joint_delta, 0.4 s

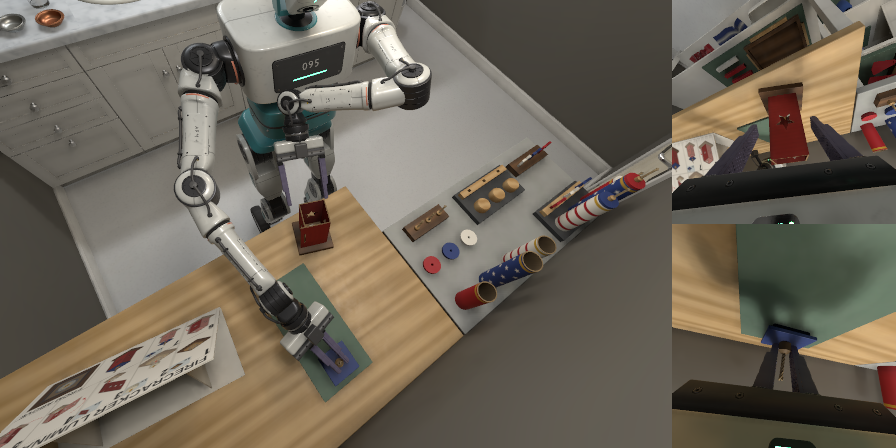R joints 75 29 -90 43 99 -22 -16, 802 -250 905, 76 28 -59, -35 94 0, 21. L joints 101 -10 -102 117 53 -92 117, 372 -121 985, 68 -16 -72, 24 97 0, 96. Torso joints 382. Base. Camera 750 -334 1762, -31 29 -91, 49 86 10

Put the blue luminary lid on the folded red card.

R510507492515488498522479
